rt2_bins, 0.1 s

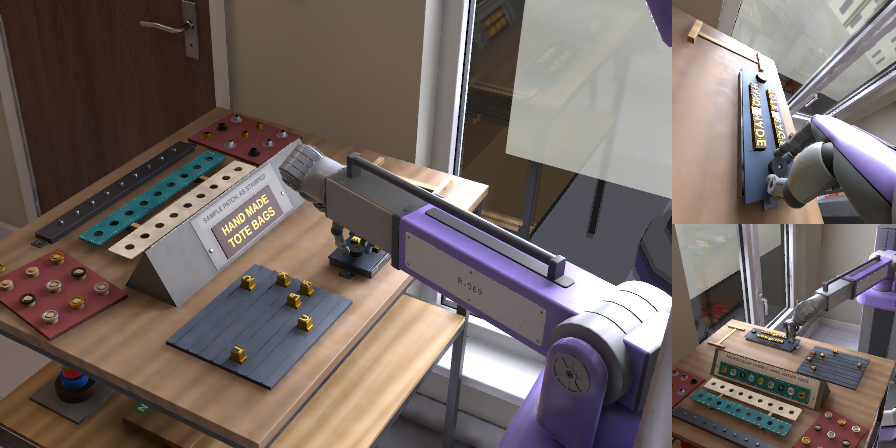R 588 -293 44, 0 0 -100, -61 -79 0, 23, tips 17 26 123, 25 63 123, 7 65 123, -8 29 64, -17 31 56. Base. Camera -88 932 1021, 42 -72 -55, -86 -51 1

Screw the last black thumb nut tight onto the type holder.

0 128 128 128 127 128 170 183 128 126 128 128 128 128 128 130 128 128 128 128 128 128 128 128 128 128
